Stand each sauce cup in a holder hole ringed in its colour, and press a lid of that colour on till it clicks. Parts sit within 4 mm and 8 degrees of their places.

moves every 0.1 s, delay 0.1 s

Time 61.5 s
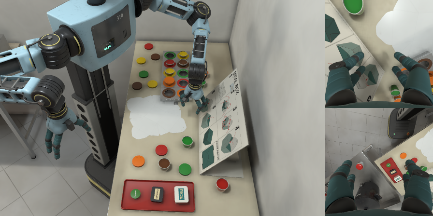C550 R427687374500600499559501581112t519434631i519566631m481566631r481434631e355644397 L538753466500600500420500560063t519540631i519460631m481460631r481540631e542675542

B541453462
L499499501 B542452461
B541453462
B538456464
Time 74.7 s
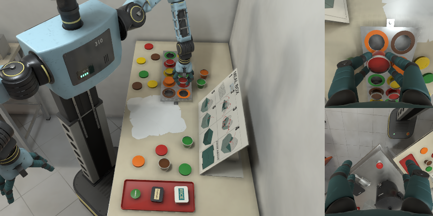C550 R405688342500600500565500576112t519434631i519566631m481566631r481434631e335643368 L529760524500600499400500501027t519521631i519478631m481473631r481527631e508636550

L502512516t500497499i500504499m500508498
L501509507t500496499i500505499r500492498
Li500506499m500509498r500491498
Lt500498500i500503500m500506499r500494499
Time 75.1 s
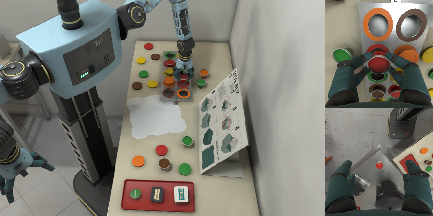C550 R406688342500600500565500576112t519434631i519566631m481566631r481434631e335643368 L530764533500600500400500501026t519521630i519478631m481473631r481527631e509638549

L499500500
Li500503499
hold
hold
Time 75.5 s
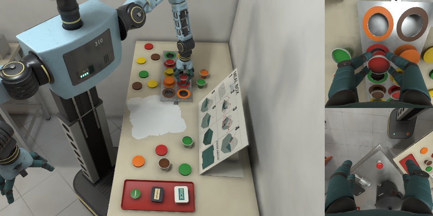C550 R406688342500600500565500576112t519434631i519566631m481566631r481434631e335643368 L530765533500600500400500501027t519521631i519478631m481473631r481527631e509638549

L501501497500501500500
L502503495
L501509495
L500514497
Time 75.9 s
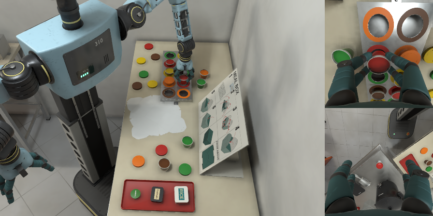C550 R406688342500600500565500576112t519434631i519566631m481566631r481434631e335643368 L531765532500600500400500502027t519521631i519478631m481473631r481527631e509639549

L500516499
L500514500
L500509501
L499505500t500497499i500503499m500507498r500493498
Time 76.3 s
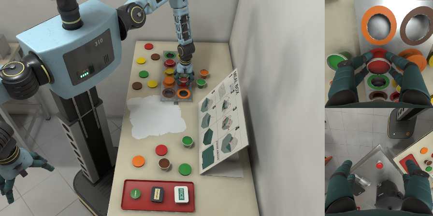C550 R406688342500600500565500576112t519434631i519566631m481566631r481434631e335643368 L531770531500600500400500502025t519520631i519479630m481473631r481527631e512643548

Li500504499m500508498r500492498
Lt500497499m500509498
hold
L500498499m500508498
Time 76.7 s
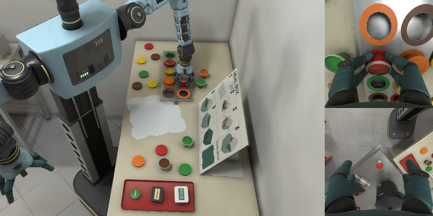C550 R405688342500600500565500576112t519434631i519566631m481566631r481434631e335643368 L531771531500600500400500502023t519519630i519480630m481474631r481526631e512644548

L500487499
L500476500
L499476500
L499484500500500501500
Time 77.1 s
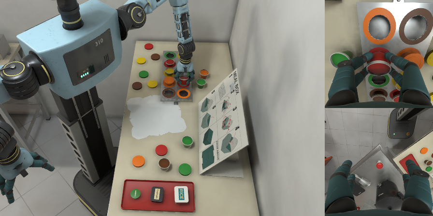C550 R406688342500600500565500576112t519434631i519566631m481566631r481434631e335643368 L531766531500600500400500502023t519519630i519480630m481474631r481526631e511641548

hold
hold
hold
hold
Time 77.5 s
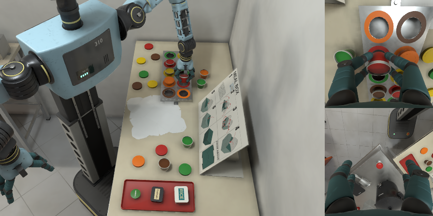C550 R405688342500600500565500576112t519434631i519566631m481566631r481434631e335643368 L531764531500600500400500502023t519519630i519480630m481474631r481526631e509638549

hold
L498509500
L498519500
L499522500
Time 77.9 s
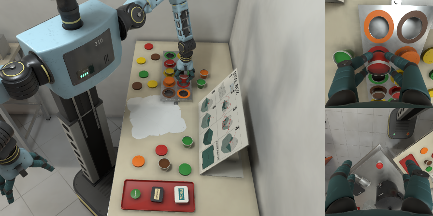C550 R405688342500600500565500576112t519434631i519566631m481566631r481434631e335643368 L531765531499600500400499502023t519519630i519480630m481474631r481526631e510638549

L500518500
L500510501
L499504500
Li500503500m500507499
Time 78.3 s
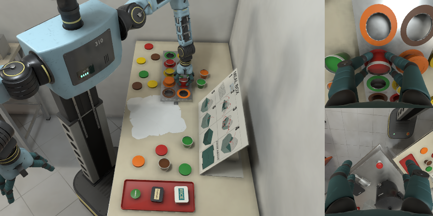C550 R406688342500600500565500576112t519434631i519566631m481566631r481434631e335643368 L531771531499600500400499502023t519519630i519480630m481474631r481526631e512644547

hold
hold
L500500501i500504499m500509498
L501499503
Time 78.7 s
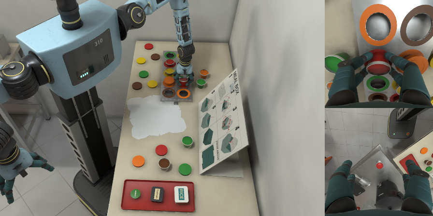C550 R405688342500600500565500576112t519434631i519566631m481566631r481434631e335643368 L530771531500600500400500502023t519519630i519480630m481473631r481526631e512644547

L501499504
L501499505
hold
hold
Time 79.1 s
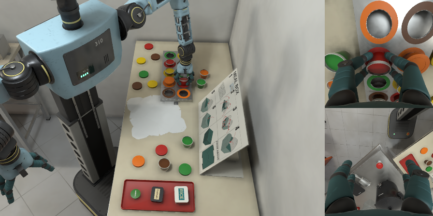C550 R406688342500600500565500576112t519434631i519566631m481566631r481434631e335643368 L531771533500600500400500502023t519519630i519480630m481474631r481526631e512644547

hold
L499500500
hold
Li500503499m500506499r500494499
Lt500499500i500501500m500502500r500498500
L499501500t500501500i500499500m500499500r500501500
Lt500503500i500497500m500497500r500503500
Lt500504500i500496500m500496500r500504500
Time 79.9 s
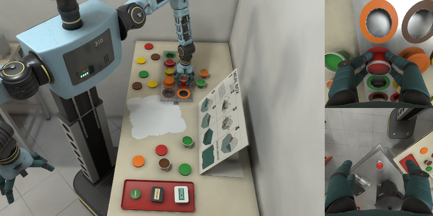C550 R406688342500600500565500576112t519434631i519566631m481566631r481434631e335643368 L531772533500600500400500502025t519520630i519479631m481472631r481527631e512644547

hold
Lt500502500
Li500499500m500502500r500499500
Lm500503500r500497500
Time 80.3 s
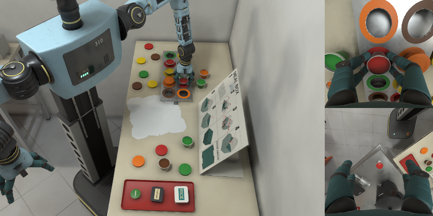C550 R406688342500600500565500576112t519434631i519566631m481566631r481434631e335643368 L531772533500600500400500502032t519524630i519475631m481469631r481530631e513644547

hold
Lt500507500i500493500m500497500r500503500
L500500501t500513500i500487500m500491500r500510500
Lt500513500m500490500
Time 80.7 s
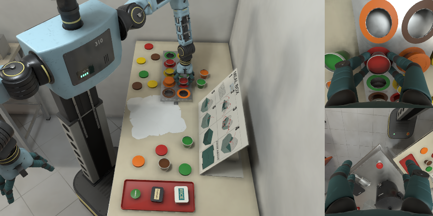C550 R406688342500600500565500576112t519434631i519566631m481566631r481434631e335643368 L531772533500600500400500502038t519527630i519473631m481470631r481529631e512644547

Lm500493500
hold
hold
hold
L499495500
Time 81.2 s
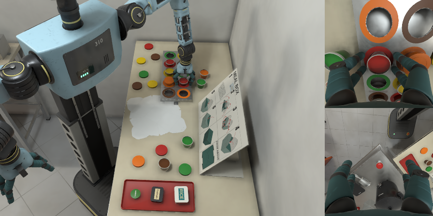C550 R406688342500600500565500576112t519434631i519566631m481566631r481434631e335643368 L531772533500600500400500502059t519538630i519463631m481462631r481538631e513644547

L499489499
L500482497
L500479491
L499480474
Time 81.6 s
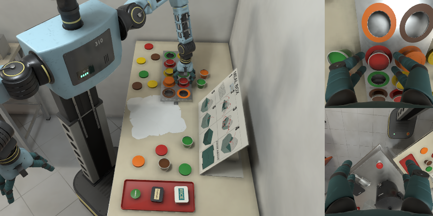C550 R406688342500600500565500576112t519434631i519566631m481566631r481434631e335643368 L531767532500600500400500502059t519538630i519462631m481462631r481538631e511641548

L499484455
L500491442
L500496437
L501499436
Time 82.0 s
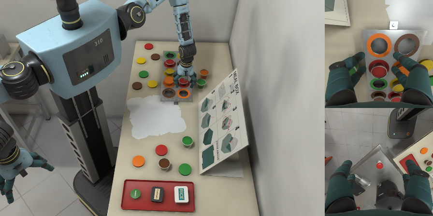C550 R405688342500600500565500576112t519434631i519566631m481566631r481434631e335643368 L531762516499600500400499502059t519538630i519462631m481462631r481538631e511640548

L500500436
L500499436
L499499436
L500499436
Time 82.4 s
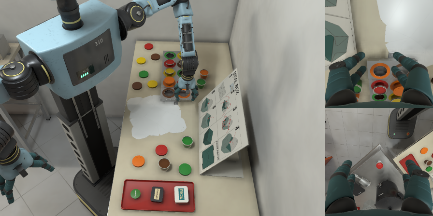C550 R406688342500600500565500576112t519434631i519566631m481566631r481434631e335643368 L532762493499600500400499502059t519538630i519462631m481462631r481538631e517650544

L499500437
L500500437e520532465
L500499437
L500499437
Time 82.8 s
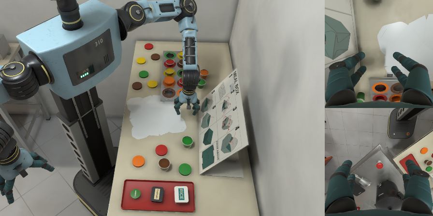C550 R406688342500600500565500576112t519434631i519566631m481566631r481434631e335644368 L532763470499600500400499502059t519538630i519462631m481462631r481538631e524663534

L499499436
L499499436499500499500
L499500439
L499501450
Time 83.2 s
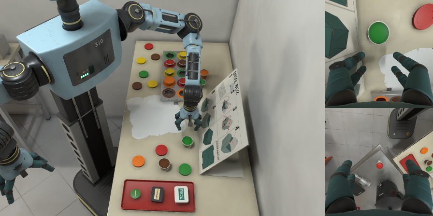C550 R406688341500600500565500576112t519434631i519566631m481566631r481434631e335644368 L532763446499600500400499502059t519538630i519462631m481462631r481538631e530673517

L499502464
L499503480
L500503490
hold
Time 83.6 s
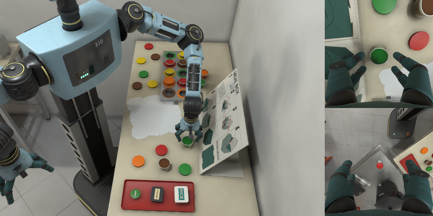C550 R405688341500600500565500576112t519434631i519566631m481566631r481434631e335644368 L532764433500600500400500502059t519538630i519462631m481462631r481538631e531679504

L500501500
hold
hold
L499509503t500495500i500505500m500505500r500495500
L499518505
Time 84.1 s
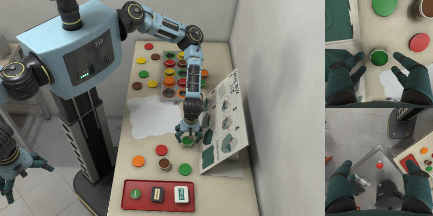C550 R406688341500600500565500576112t519434631i519566631m481566631r481434631e335644368 L532764433500600500400500502059t519538630i519462631m481462631r481538631e531679503

L499522505t500495500i500505500m500505500r500495500
L499520503t500495500i500505500m500505500r500495500e498505494
L499512502i500505500m500505500r500495500
Lt500496500i500505500m500505500r500495500
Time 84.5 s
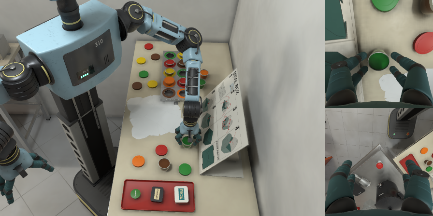C550 R405688341500600500565500576112t519434631i519566631m481566631r481434631e335644368 L532771434500600500400500502049t519532630i519467631m481467631r481533631e530682502

Lt500496500i500505500m500505500r500495500
L500500501t500496500i500505500m500505500r500495500
Lt500496501i500504500m500505500r500495500
Lt500496500i500504500m500501500r500495500
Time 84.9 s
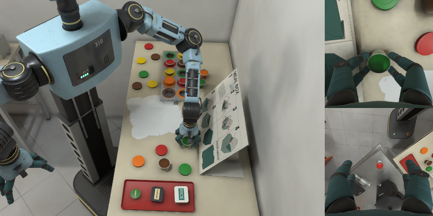C550 R405688341500600500565500576112t519434631i519566631m481566631r481434631e335644368 L532772434500600500400500502038t519528631i519473631m481472631r481528631e530682502

Lt499500500i500501500m500502500r500498500
L500499501t500497499i500506499m500508498r500494498
L500495501t500496499i500509498m500511497r500492498
L500489501i500508498m500510498
L499477503m500508498
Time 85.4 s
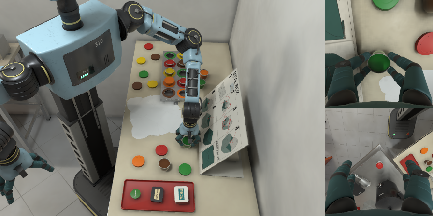C550 R406688341500600500565500576112t519434631i519566631m481566631r481434631e335644368 L532772434500600500400500502035t519526631i519475631m481474631r481526631e530682502

L499468508r500492498
L500469525
L500477544
L500488558
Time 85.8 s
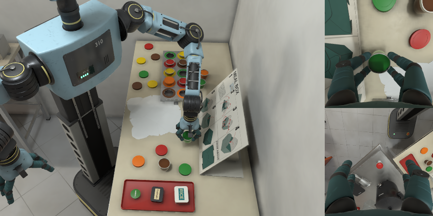C550 R405688341500600500565500576112t519434631i519566631m481566631r481434631e335644368 L532762437500600499400500502034t519526631i519476631m481475631r481526631e531677507

L500495563
L500499565
L500500564
L499500564
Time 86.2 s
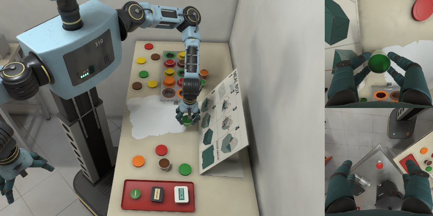C550 R406688342500600500565500576112t519434631i519566631m481566631r481434631e335644368 L532759458500600499400500502034t519526631i519476631m481475631r481526631e528668526

L499500564
L500500564
L500500564
L500500564
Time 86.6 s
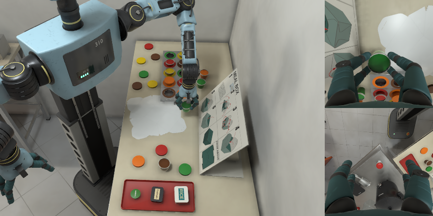C550 R406688341500600500565500576112t519434631i519566631m481566631r481434631e335644368 L532759481500600499400500502034t519526631i519476631m481475631r481526631e521656540

L499500563501500500500
L499500563
L500499563
L500499564e481477511
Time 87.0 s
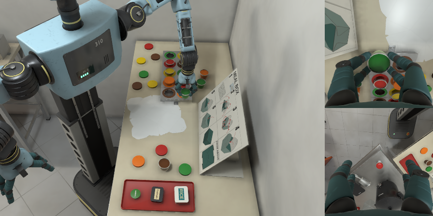C550 R406688342500600500565500576112t519434631i519566631m481566631r481434631e335644368 L532760504500600500400500502034t519526631i519476631m481475631r481526631e513644547

L500500564
L500500563
L499500563
L500501563
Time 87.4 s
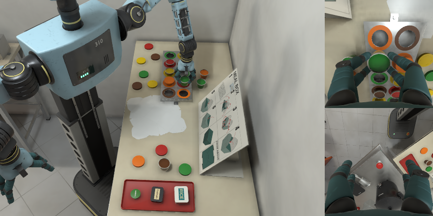C550 R405688342500600500565500576112t519434631i519566631m481566631r481434631e335644368 L531760527500600500400500502034t519526631i519476631m481475631r481526631e507636550

L500504560
L501508548
L500512533
L500512517
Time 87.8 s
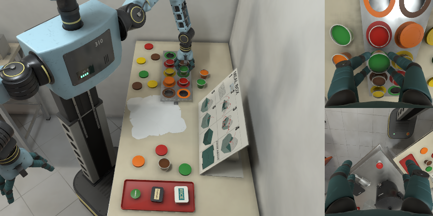C550 R406688342500600500565500576112t519434631i519566631m481566631r481434631e335644368 L531761548500600500400500502034t519526631i519476631m481475631r481526631e505634551

L500509507
hold
hold
hold
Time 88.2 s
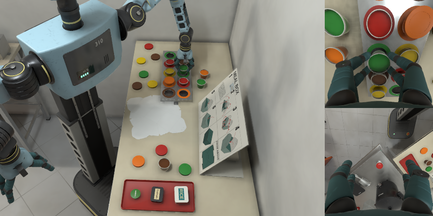C550 R406688342500600500565500576112t519434631i519566631m481566631r481434631e335644368 L531765553500600500400500502034t519526631i519476631m481475631r481526631e506638551

hold
hold
hold
L499500499
hold
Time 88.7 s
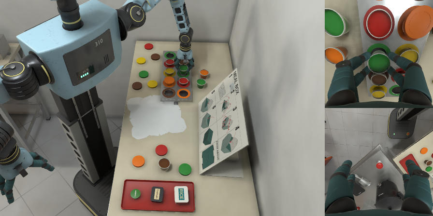C550 R406688342500600500565500576112t519434631i519566631m481566631r481434631e335644368 L531765553500600500400500502034t519526631i519476631m481475631r481526631e506638551

hold
hold
L500508500
L501516500
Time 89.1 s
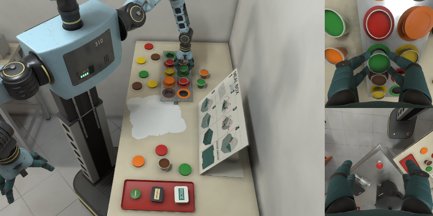C550 R406688342500600500565500576112t519434631i519566631m481566631r481434631e335644368 L531765553500600500400500502034t519526631i519476631m481475631r481526631e506638551

L501519500
L500515500500500501500
L499509500
L500503500500500500500
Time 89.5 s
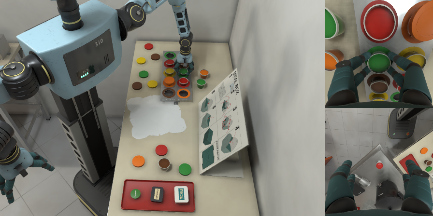C550 R406688342500600500565500576112t519434631i519566631m481566631r481434631e335644368 L532771553500600500400500502034t519526631i519476631m481475631r481526631e509643550

hold
hold
hold
L499501500i500504499m500505499r500494499
L499502500t500499500i500501500m500502500r500498500
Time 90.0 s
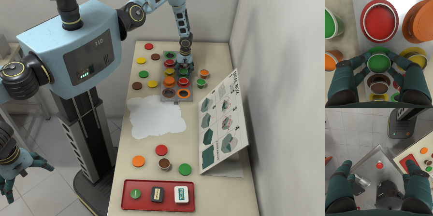C550 R405688342500600500565500576112t519434631i519566631m481566631r481434631e335644368 L532771553500600500400500502033t519526631i519476630m481475631r481526631e509644550

L499501500t500501500i500499500m500499500r500501500
L500499500t500504500i500497500m500497500r500504500
L500494500t500506500i500495500m500495500r500506500
L500489500t500513500i500486500m500487500r500513500
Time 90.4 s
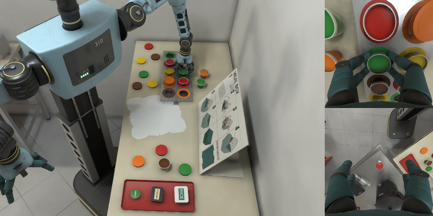C550 R406688342500600500565500576112t519434631i519566631m481566631r481434631e335644368 L532772553500600500400500502037t519528631i519474631m481473631r481528631e509644550

L502483500t500510500i500488500m500489500r500510500
L508479500m500492500
L526480498i500496500m500497500
L545485497r500501500
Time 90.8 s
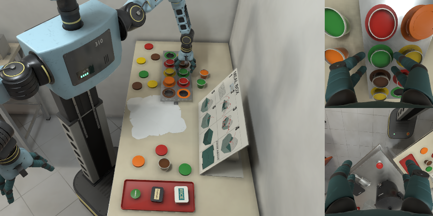C550 R405688342500600500565500576112t519434631i519566631m481566631r481434631e335644368 L533765553500600500400500502059t519538631i519463631m481462631r481538631e507640551

L558492497
L561497496
L552501497
L537503497
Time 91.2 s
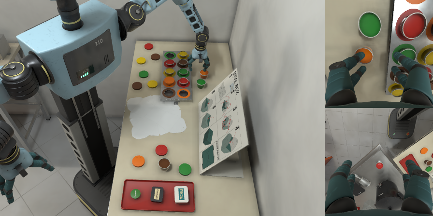C550 R406688342500600500565500576112t519434631i519566631m481566631r481434631e335644368 L554763552499600500400499502060t519538631i519462631m481462631r481538631e510644549

L521503498
L510503500
hold
hold
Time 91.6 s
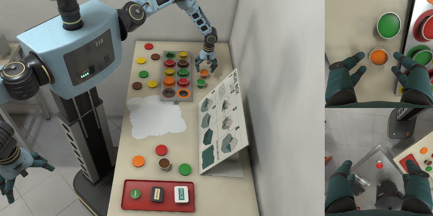C550 R406688342500600500565500576112t519434631i519566631m481566631r481434631e335644368 L562764551499600500400499502060t519538631i519462631m481462631r481538631e514649546

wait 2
L500500500
L499501500t499495500i500505500m500505500r500495500
L498509500
L497517501t500495500i500505500m500505500r500495500
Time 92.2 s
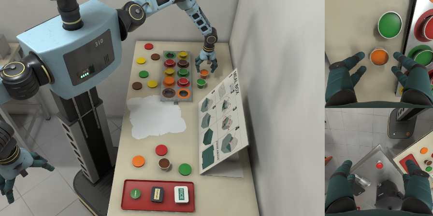C550 R406688342500600500565500576112t519434631i519566631m481566631r481434631e335644368 L562764551500600500400500502059t519538631i519462631m481462631r481538631e514650546

L497521501t500495500i500505500m500505500r500495500
L499519500t500495500i500505500m500505500r500495500
L499512500t500495500i500505500m500505500r500495500
Lt500495500i500505500m500505500r500495500
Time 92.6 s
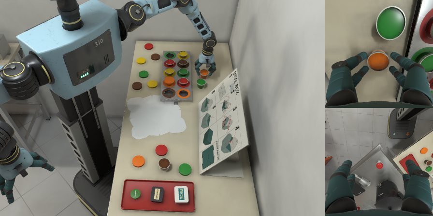C550 R406688342500600500565500576112t519434631i519566631m481566631r481434631e335644368 L561771552500600500400500502046t519531631i519468631m481468631r481532631e517654543

Lt500495500i500505500m500505500r500495500
Lt500496500i500505500m500505500r500495500
Lt500499500i500505500m500501500r500495500
Lt500499500i500501500m500503500r500498500
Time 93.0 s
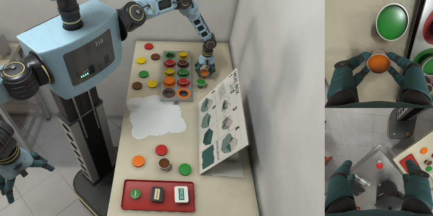C550 R406688342500600500565500576112t519434631i519566631m481566631r481434631e335644368 L561772552500600500400500502037t518526631i519473631m481473631r481527631e518655543

Lt500496499i500506498m500508498r500493498
Lt500494499i500508498m500510498r500492498
L499495500
L499489500m500508498
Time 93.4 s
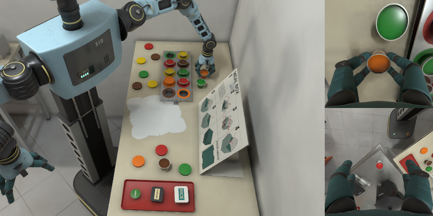C550 R406688342500600500565500576112t519434631i519566631m481566631r481434631e335644368 L561772552500600500400500502033t519525631i519475631m481475631r481525631e518655543

L498477499t500496499m500507498
L495468495
L484468482i500506499r500492498
L473476467
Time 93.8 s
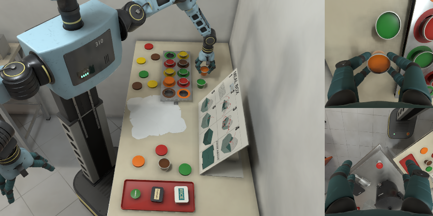C550 R406688342500600500565501576112t519434631i519566631m481566631r481434631e335644368 L560764551500600500400500502032t519524631i519476631m481475631r481525631e515650546

L464486456
L461494451e489487507
L460498450e493491504
L460500450e498495501
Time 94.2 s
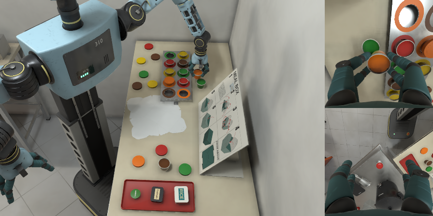C550 R406688342500600500565500576112t519434631i519566631m481566631r481434631e335644368 L548759535500600501400500502032t519524631i519476631m481475631r481525631e509641550

L459502451e500499500
L461504453e504504498
L469508463
L479512475
